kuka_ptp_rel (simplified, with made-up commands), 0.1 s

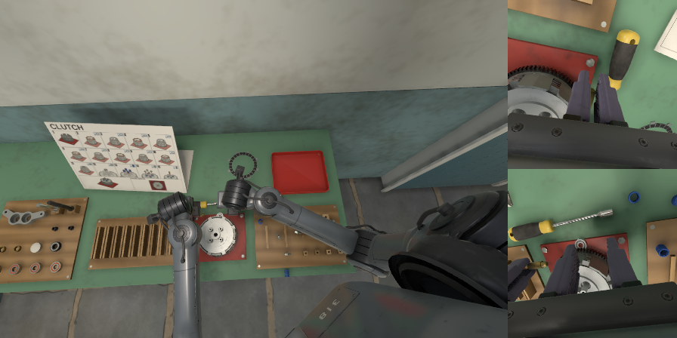R joints -6 6 -24 107 -13 -87 -104, 391 -87 884, 20 6 -98, -60 -78 -17, 37. L joints 8 -3 -31 84 20 -88 -112, 453 45 850, 8 -1 -100, 83 -56 8, 12. Torso joints 559. Base. Head -39 69. Camera 203 -36 1666, 28 -23 -93, -64 -77 0

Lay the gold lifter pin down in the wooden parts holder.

R: PTP_REL {A1 2.38, A2 -2.46, A3 0.35, A4 -5.07, A5 0.26, A6 -1.56, A7 0.00}
L: PTP_REL {A1 -3.33, A2 2.84, A3 0.73, A4 6.57, A5 2.37, A6 0.99, A7 2.62}
L: GRIP(0.4)
